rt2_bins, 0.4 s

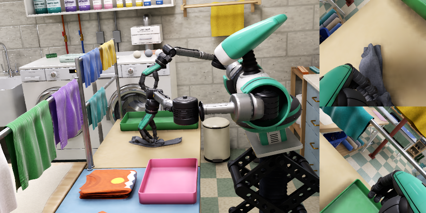R 527 -319 209, 8 2 -100, 98 18 8, 31, tips 15 24 124, 21 70 125, 4 70 126, -13 70 122, -28 72 110. L 508 -73 29, -38 2 -93, -93 4 38, 0, tips 15 -39 125, 22 -53 126, 4 -51 125, -13 -51 122, -29 -52 110. Base. Camera 369 1550 675, 6 -96 -29, -100 -4 -8

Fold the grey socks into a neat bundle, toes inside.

0 128 128 128 128 128 128 173 128 128 128 128 128 128 128 128 128 128 128 128 128 128 128 128 128 128 128 128 128 157 127 147 131 128 112 128 128 116 129 129 118 127 129 117 127 128 128 128
